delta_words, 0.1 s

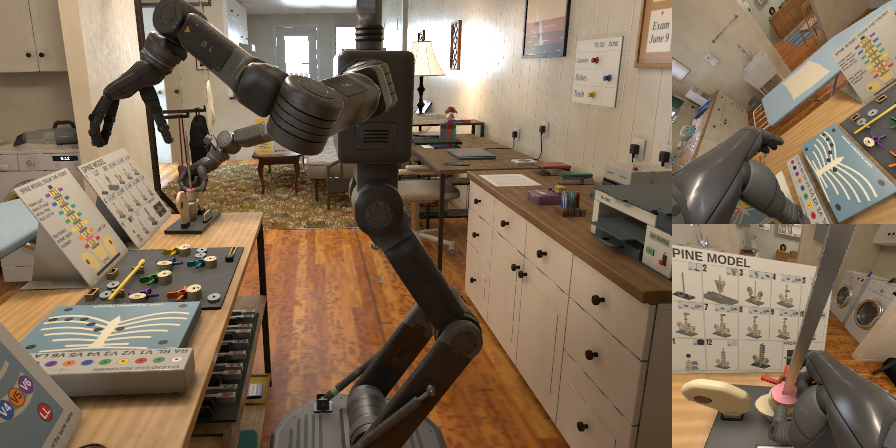R -516 417 1908, -17 89 -43, -93 0 36, 18, tips 17 24 106, 18 70 108, 6 45 62, -10 43 56, -22 42 51. L -367 118 1013, 1 100 -2, 100 -1 4, 96, tips 15 12 123, 21 -106 124, 4 -106 125, -13 -107 122, -28 -104 102. Base. Camera 1297, 0 27 96, 100 2 0

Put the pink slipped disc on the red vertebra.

R down 1 tipaway 0 open 6t499494500i499507499m500499504r500500503l501498502 L right 0 B500500500
